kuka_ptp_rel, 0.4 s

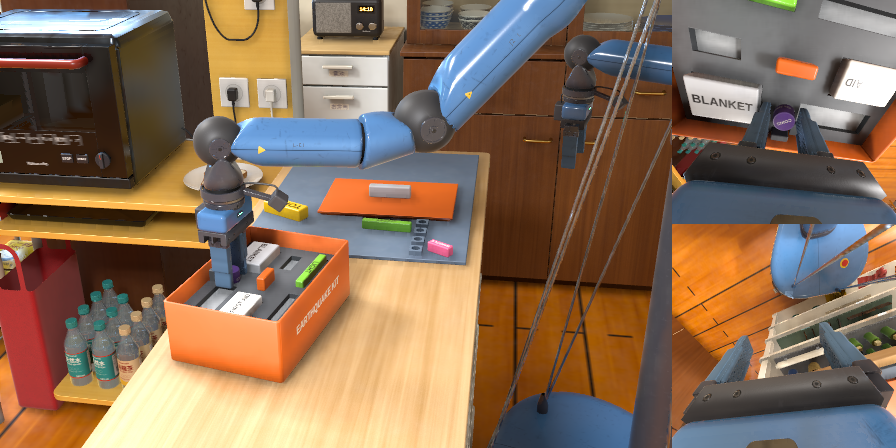R joints 1 -50 144 0 -94 -1, 145 -218 81, 0 0 -100, 0 100 0, 94. L joints 36 38 58 0 -96 -32, 543 551 89, 0 0 -100, -7 100 0, 38. Torso joints 754. Base. Camera -122 1528 707, 40 -82 -42, -90 -42 -3

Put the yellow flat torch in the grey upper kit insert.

R: PTP_REL {A1 0.19, A2 -0.05, A3 -0.01, A4 0.01, A5 0.07, A6 -0.19}
L: PTP_REL {A1 -0.04, A2 -0.11, A3 2.61, A4 0.00, A5 -2.49, A6 0.05}
